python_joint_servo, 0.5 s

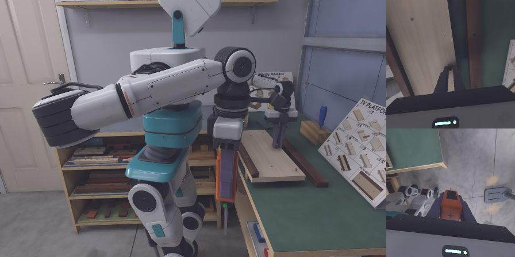R joints 92 95 -75 125 -80 105 32, 298 -421 232, -1 0 -100, -2 -100 0, 42. L joints 71 40 -80 100 75 -90 -15, 461 180 70, 0 1 -100, 96 27 0, 14. Torso joints 387. Base. Camera 338 -871 542, -23 90 -36, 97 24 -2
right.servo_j([1.601, 1.661, -1.307, 2.176, -1.395, 1.825, 0.553])
right.gripper.move(0.042)
left.servo_j([1.246, 0.695, -1.403, 1.739, 1.317, -1.574, -0.270])
left.gripper.move(0.014)
torso.move(0.387)
base.move(0.000, 0.000, 0.000)

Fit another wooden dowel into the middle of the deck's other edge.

right.servo_j([1.602, 1.660, -1.305, 2.176, -1.394, 1.827, 0.554])
right.gripper.move(0.032)
left.servo_j([1.265, 0.697, -1.389, 1.749, 1.336, -1.598, -0.266])
